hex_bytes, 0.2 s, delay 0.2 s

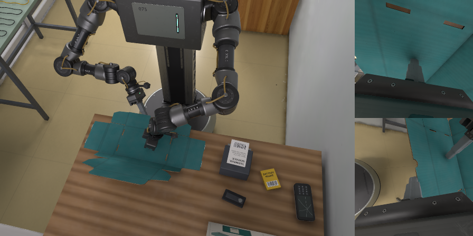R -220 1234 784, 34 72 -60, -19 -57 -80, 0. L -190 1222 612, -34 94 7, -22 0 -98, 0. Base. Camera 1239, -4 85 52, 100 5 0

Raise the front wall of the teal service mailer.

8219017A5800800800FFF800800800800800800FFF800800800
